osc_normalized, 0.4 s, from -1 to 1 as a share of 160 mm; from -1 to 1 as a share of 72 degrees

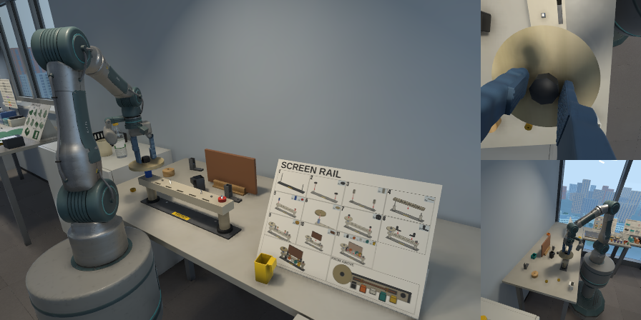R 283 291 195, 0 0 -100, -99 13 0, 40. Base. Camera -81 -910 588, 55 77 -34, 80 -60 -7

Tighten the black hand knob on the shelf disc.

[0.037, -0.095, 0.001, 0.001, 0.001, 0.712, 0.10, 0.000, 0.000, 0.000]
